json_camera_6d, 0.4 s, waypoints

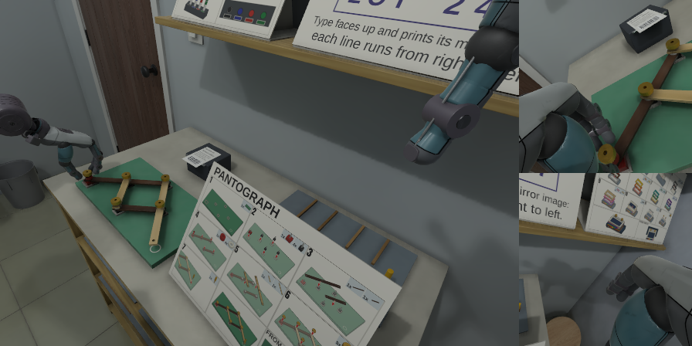R 187 -21 198, -5 82 57, 100 0 9, 119, tips 21 -14 152, 30 130 154, 6 130 155. L -553 -7 893, -6 82 57, -56 45 -70, 27, tips 21 -34 153, 34 -82 154, 9 -82 154. Base. Camera 609, 6 -81 -58
{"right": {"position": [0.187, -0.021, 0.198], "rotation": [-0.069, -0.575, 0.815, 0.996, 0.005, 0.088], "gripper": 0.119, "thumb": [0.021, -0.014, 0.152], "index": [0.030, 0.130, 0.154], "middle": [0.006, 0.130, 0.155]}, "left": {"position": [-0.553, -0.007, 0.893], "rotation": [0.825, 0.363, -0.432, -0.562, 0.448, -0.696], "gripper": 0.027, "thumb": [0.021, -0.034, 0.153], "index": [0.034, -0.082, 0.154], "middle": [0.009, -0.082, 0.154]}, "base": [0.000, 0.000, 0.000]}

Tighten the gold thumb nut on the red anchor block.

{"right": {"position": [0.187, -0.021, 0.198], "rotation": [-0.069, -0.575, 0.815, 0.996, 0.005, 0.088], "gripper": 0.119, "thumb": [0.021, -0.014, 0.152], "index": [0.030, 0.130, 0.154], "middle": [0.006, 0.130, 0.155]}, "left": {"position": [-0.552, -0.007, 0.893], "rotation": [0.983, 0.148, -0.112, -0.177, 0.558, -0.811], "gripper": 0.028, "thumb": [0.021, -0.035, 0.153], "index": [0.034, -0.082, 0.154], "middle": [0.009, -0.082, 0.154]}, "base": [0.000, 0.000, 0.000]}
